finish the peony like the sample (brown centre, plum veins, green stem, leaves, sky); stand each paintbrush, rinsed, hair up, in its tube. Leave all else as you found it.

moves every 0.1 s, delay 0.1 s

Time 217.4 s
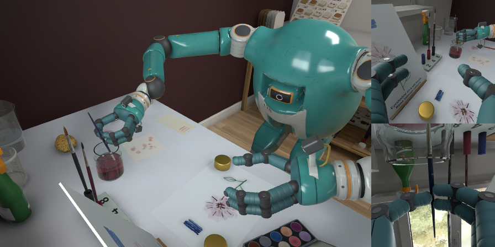C532 R449594383450524417586500449001t500490629i512508630m488507630e479571506 L528576330406524525526500597075t500546646i512455647m488455647e643594347

R500463502e499473503
R502454495
R501458495
R501468497
R501479498
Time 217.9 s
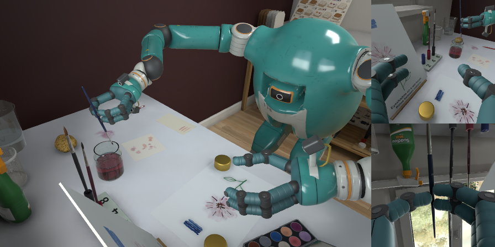C532 R449576384450524417586500449001t500490629i512508630m488507630e479559508 L528576330406524525526500597075t500546646i512455647m488455647e643593347

R500490499
hold
hold
hold
R502500499504499507500
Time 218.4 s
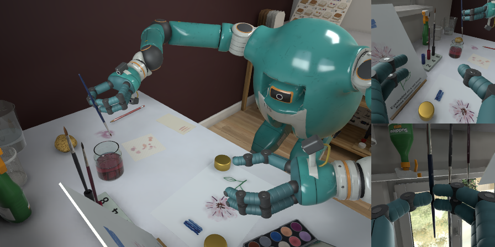C532 R449570384450524417586500449001t500490629i512508630m488507630e479556507 L528576330406524525526500597075t500546646i512455647m488455647e643593347

R504499497508497516500
R507498496512496524500
R509500496514495529500
R510499495516495532500
R509499495517496532500i500499500m500496498e502487490 Le500500499
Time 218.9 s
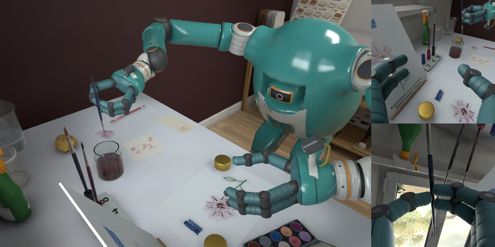C532 R451569382447522418583535456001t500490629i512508630m488507630e479554505 L528576330406524525526500597075t500546646i512455647m488455647e643593347

R509499496517496531500e503485489
R509499496518496531500
R508498496518497531500
R508499495519497531500
R509499495519498530500
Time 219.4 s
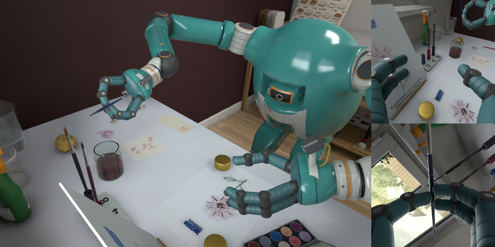C532 R456569380442516420548586482001t500490629i512508630m488507630e481547500 L528576330406524525526500597075t500546646i512455647m488455647e643593347

R509499496519498530500
R509500496520498531500
R508499495520498530500e507484485
R508499494520499529500e508483484
R508499493521500529500e509484482
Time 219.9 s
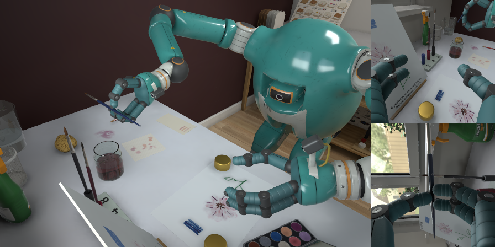C532 R461568378437511423495598519001t500490629i512508630m488507630e483540492 L528576330406524525526500597075t500546646i512455647m488455647e643593347

R508502489522500529500e511487476
R507503483522500529500e514488470
R505506473522500529500e518492461
R504509464522501529500e523495454
R503513455521501527500
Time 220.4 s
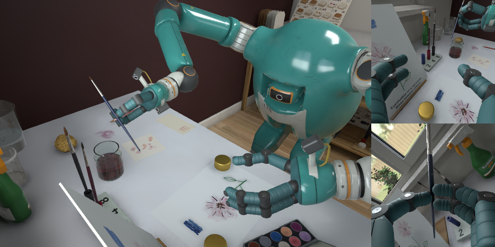C532 R464569369432506427448567554001t500490629i512508630m488507630e490533478 L528576330406524525526500597075t500546646i512455647m488455647e643593347

R502514449520501525500
R501515447520502523500
R501514448519502522500
R502512459515501517500
R501509471511501512500
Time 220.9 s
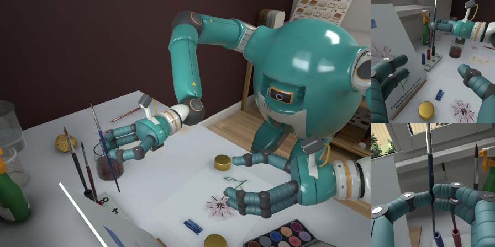C532 R465575343428501431432514572001t500490629i512508630m488507630e507541450 L528576330406524525526500597075t500546646i512455647m488455647e643593347

R500505486
R500502496502500501500
hold
hold
R499504500
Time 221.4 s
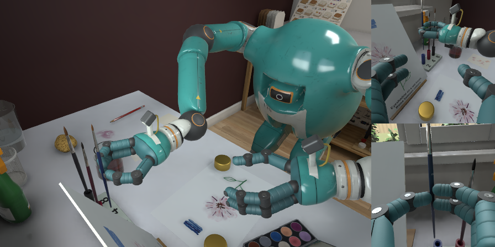C532 R465577335427500432432499573001t500490629i512508630m488507630e514546443 L528576330406524525526500597075t500546646i512455647m488455647e643593347

R497507500
R494512500
R493514500
R496514500499500500500
R498511500
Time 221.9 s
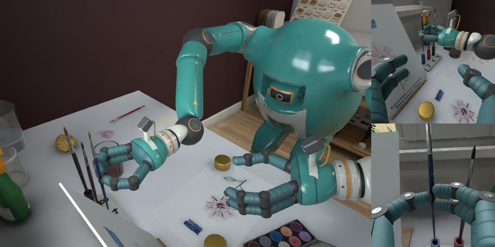C532 R463582335427501432432499573001t500490629i512508630m488507630e513550443 L528576330406524525526500597075t500546646i512455647m488455647e643593347

R500509500
R500508500
R500507500
R500504500
hold
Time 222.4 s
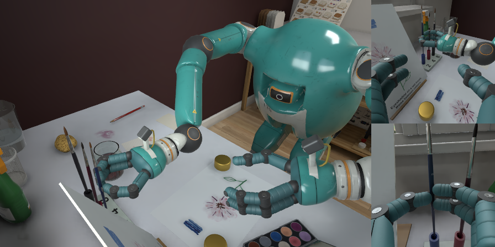C532 R463587335427500432432499573001t500490629i512508630m488507630e514554442 L528576330406524525526500597075t500546646i512455647m488455647e643593347

hold
R500504500
R500508500
R500513500
R500517500
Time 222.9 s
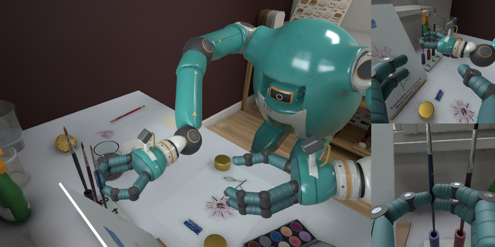C532 R463588335427500432432499573001t500490629i512508630m488507630e514556442 L528576330406524525526500597075t500546646i512455647m488455647e643593347

R500518500
R501516500e500515500
R501513500e499514501
R500509500t500502499i500499500m500497498
Rt500501500m500499499
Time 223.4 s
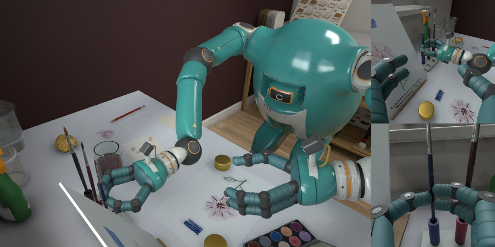C532 R463597336427500432432499573001t500490629i512508630m488507630e514563441 L528576330406524525526500597075t500546646i512455647m488455647e643593347

Rt500499500i500501500m500501500
Rt500498500i500503500m500502500
Rt500496500i500504500m500504500
Rt500494500i500507500m500508500
Ri500506500
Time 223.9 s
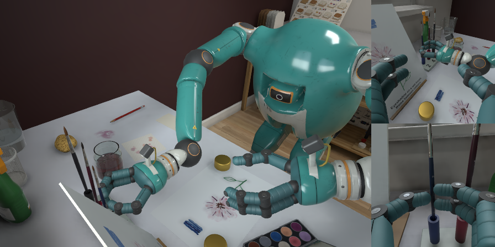C532 R463598335427500432432499573004t500488629i512510630m488509630e514564441 L528576330406524525526500597075t500546646i512455647m488455647e643593347

hold
hold
hold
hold
hold
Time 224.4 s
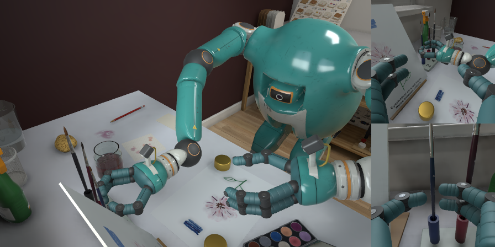C532 R463598335427500432432499573015t500483629i512515630m488516630e514564441 L528576330406524525526500597075t500546646i512455647m488455647e643593347

R506497506
R512492512500499500500
R518485518
R522480524500499500500
R523472528500498500500
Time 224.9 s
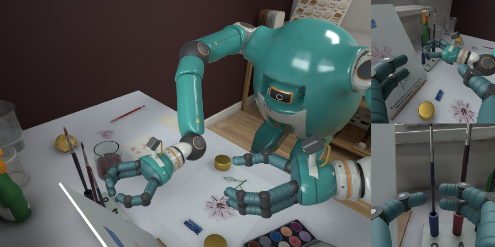C532 R468595340427500431431499573016t500483629i512515630m488516630e510557444 L528576330406524525526500597075t500546646i512455647m488455647e643593347

R521465532500498500500t500496500i500504500m500504500
R520463535500498500500t500488501i500513500m500513500
R521465538500497500500t500482504i500521506m500520506
R523477542500494500500t500481511i500522515m500521515e488466531
R524489544500492499500t500482515m500516514e488474531
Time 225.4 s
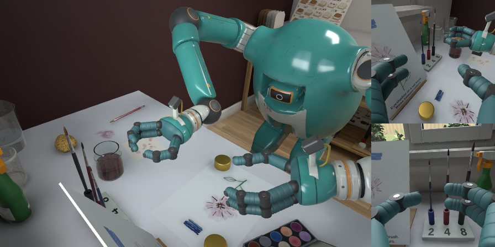C532 R480578357431500428428499569036t500473631i512526632m488526632e502535457 L528576330406524525526500597075t500546646i512455647m488455647e643593347

R519498536500493499500
R513501526499495500500i500505504m500506504
R507502513i500504502
R502502504500499500500
Rt500499499
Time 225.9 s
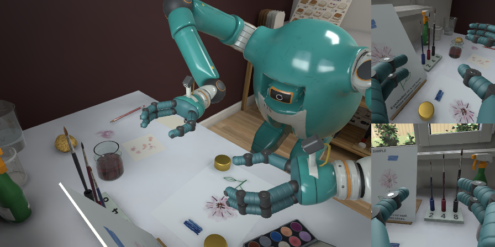C532 R489576373439500421421500561074t500454646i512545647m488546647e497527469 L528576330406524525526500597075t500546646i512455647m488455647e643593347

hold
R500500500
hold
hold
hold
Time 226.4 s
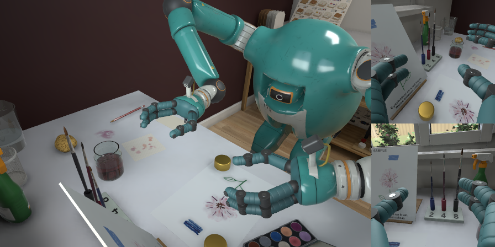C532 R489576373439500421421500561075t500454645i512545647m488546647e497527469 L528576330406524525526500597075t500546646i512455647m488455647e643593347

hold
hold
hold
hold
hold
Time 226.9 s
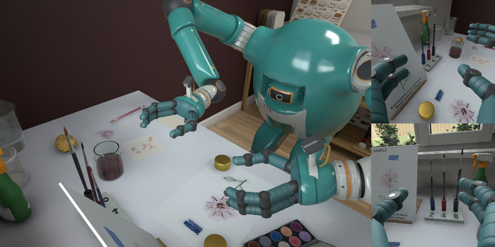C532 R489576373439500421421500561075t500453645i512545647m488546647e497527469 L528576330406524525526500597075t500546646i512455647m488455647e643593347

hold
hold
hold
hold
hold
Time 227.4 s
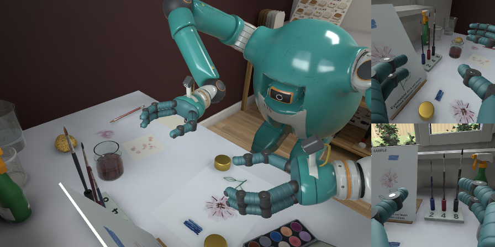C532 R489576373439500421421500561075t500453645i512545647m488546647e497527469 L528576330406524525526500597075t500546646i512455647m488455647e643593347

done
